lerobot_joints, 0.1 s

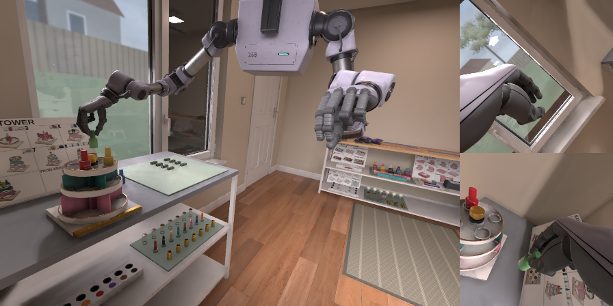R joints -17 53 106 25 -49 42, 443 -526 236, 7 0 -100, 95 -31 7, 7, tips 15 36 124, 21 57 125, 5 57 125, -12 43 55, -28 40 51. L joints -8 17 128 30 -48 -20, 504 258 335, 56 -9 -82, -73 42 -54, 15, tips 15 -32 124, 22 -62 125, 5 -62 125, -11 -40 66, -27 -38 60. Torso joints 667. Base. Camera 935 255 390, -88 -40 -24, -43 90 8
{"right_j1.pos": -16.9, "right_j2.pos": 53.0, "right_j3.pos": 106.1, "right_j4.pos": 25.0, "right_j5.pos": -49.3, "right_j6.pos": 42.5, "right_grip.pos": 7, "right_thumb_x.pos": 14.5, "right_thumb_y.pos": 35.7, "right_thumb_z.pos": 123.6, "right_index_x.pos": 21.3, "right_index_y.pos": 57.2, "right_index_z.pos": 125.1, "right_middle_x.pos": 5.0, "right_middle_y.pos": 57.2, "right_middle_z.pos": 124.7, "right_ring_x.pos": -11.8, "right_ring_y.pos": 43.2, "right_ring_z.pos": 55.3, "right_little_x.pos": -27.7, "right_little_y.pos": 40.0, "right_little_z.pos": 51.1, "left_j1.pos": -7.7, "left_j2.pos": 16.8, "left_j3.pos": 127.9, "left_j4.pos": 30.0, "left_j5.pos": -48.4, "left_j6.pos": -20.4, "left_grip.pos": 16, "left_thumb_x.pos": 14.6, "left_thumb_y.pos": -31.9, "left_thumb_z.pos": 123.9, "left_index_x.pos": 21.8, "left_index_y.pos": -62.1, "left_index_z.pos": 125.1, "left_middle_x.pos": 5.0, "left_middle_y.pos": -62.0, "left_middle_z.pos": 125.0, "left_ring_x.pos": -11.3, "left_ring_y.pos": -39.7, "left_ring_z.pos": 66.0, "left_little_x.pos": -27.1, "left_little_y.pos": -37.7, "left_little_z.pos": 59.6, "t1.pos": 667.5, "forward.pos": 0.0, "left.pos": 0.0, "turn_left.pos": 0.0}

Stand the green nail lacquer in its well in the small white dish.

{"right_j1.pos": -5.3, "right_j2.pos": 44.6, "right_j3.pos": 105.4, "right_j4.pos": 29.2, "right_j5.pos": -57.7, "right_j6.pos": 25.8, "right_grip.pos": 0, "right_thumb_x.pos": 18.1, "right_thumb_y.pos": 63.6, "right_thumb_z.pos": 111.2, "right_index_x.pos": 20.3, "right_index_y.pos": 42.2, "right_index_z.pos": 119.1, "right_middle_x.pos": 5.0, "right_middle_y.pos": 43.3, "right_middle_z.pos": 117.8, "right_ring_x.pos": -11.6, "right_ring_y.pos": 42.4, "right_ring_z.pos": 55.9, "right_little_x.pos": -27.3, "right_little_y.pos": 39.2, "right_little_z.pos": 51.8, "left_j1.pos": -7.7, "left_j2.pos": 17.0, "left_j3.pos": 127.8, "left_j4.pos": 30.2, "left_j5.pos": -48.4, "left_j6.pos": -20.3, "left_grip.pos": 16, "left_thumb_x.pos": 14.8, "left_thumb_y.pos": -31.8, "left_thumb_z.pos": 123.1, "left_index_x.pos": 21.4, "left_index_y.pos": -62.1, "left_index_z.pos": 125.1, "left_middle_x.pos": 5.0, "left_middle_y.pos": -61.9, "left_middle_z.pos": 124.8, "left_ring_x.pos": -11.5, "left_ring_y.pos": -39.7, "left_ring_z.pos": 66.1, "left_little_x.pos": -27.3, "left_little_y.pos": -37.7, "left_little_z.pos": 59.7, "t1.pos": 667.5, "forward.pos": 0.1, "left.pos": 0.0, "turn_left.pos": 0.0}
